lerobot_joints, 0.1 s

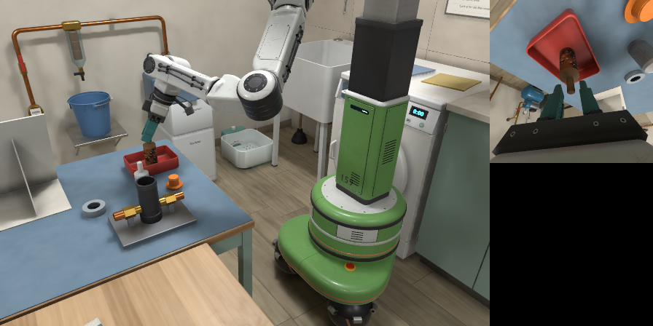R joints -46 57 98 117 -36 -80 -50, 752 -164 913, 44 -17 -88, 36 93 0, 34. Torso joints 515. Camera 1068 933 1415, -46 -75 -48, -85 53 -1
{"j1.pos": -45.9, "j2.pos": 57.2, "j3.pos": 98.3, "j4.pos": 116.7, "j5.pos": -35.5, "j6.pos": -79.5, "j7.pos": -50.0, "grip.pos": 36, "t1.pos": 515.3}

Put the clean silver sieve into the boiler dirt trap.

{"j1.pos": -46.0, "j2.pos": 57.3, "j3.pos": 98.1, "j4.pos": 117.2, "j5.pos": -35.7, "j6.pos": -79.9, "j7.pos": -50.2, "grip.pos": 36, "t1.pos": 515.3}
